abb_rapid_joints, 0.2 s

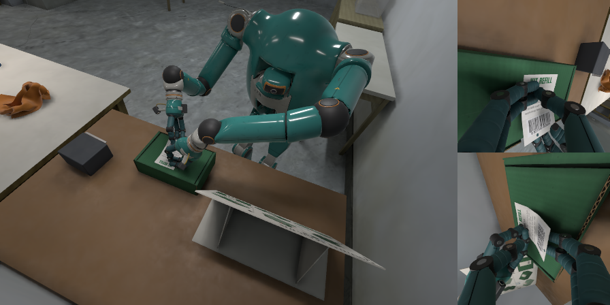R joints 42 20 1 113 -136 88 -2, 554 -119 111, 52 54 -66, -63 -28 -72, 32, tips 0 -23 145, 12 28 146, -12 24 147. L joints 108 35 -96 75 -78 36 -6, 609 -72 88, 25 -50 -83, 34 -75 56, 0, tips 0 8 145, 12 0 145, -12 1 144. Torso joints 437. Base. Camera 851 311 702, -52 -34 -78, -64 76 9
T_ROB_R: MoveAbsJ [42.1,19.8,1.2,113.4,-136.0,88.0,-2.3], vmax, fine, tool0;
T_ROB_R: g_MoveTo 32.0;
T_ROB_R: Set_thumb [0.0,-23.2,145.1];
T_ROB_R: Set_index [11.5,27.9,146.1];
T_ROB_R: Set_middle [-11.5,23.9,147.1];
T_ROB_L: MoveAbsJ [108.2,35.4,-95.9,75.1,-77.6,35.9,-6.2], vmax, fine, tool0;
T_ROB_L: g_MoveTo 0.0;
T_ROB_L: Set_thumb [0.0,8.3,144.5];
T_ROB_L: Set_index [11.5,0.4,144.9];
T_ROB_L: Set_middle [-11.5,0.8,144.1];
Set_torso [437.1];
Set_base [0.0,0.0,0.0];

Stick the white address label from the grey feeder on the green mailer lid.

T_ROB_R: MoveAbsJ [41.4,20.2,1.6,115.1,-135.5,88.9,-1.6], vmax, fine, tool0;
T_ROB_R: g_MoveTo 33.0;
T_ROB_R: Set_thumb [0.0,-23.8,145.2];
T_ROB_R: Set_index [11.5,24.7,146.1];
T_ROB_R: Set_middle [-11.5,26.2,146.8];
T_ROB_L: MoveAbsJ [108.0,35.1,-96.2,74.8,-77.8,35.9,-6.3], vmax, fine, tool0;
T_ROB_L: Set_thumb [0.0,6.7,143.6];
T_ROB_L: Set_index [11.5,-1.9,145.2];
T_ROB_L: Set_middle [-11.5,-2.8,145.9];
Set_base [0.1,-0.1,0.0];
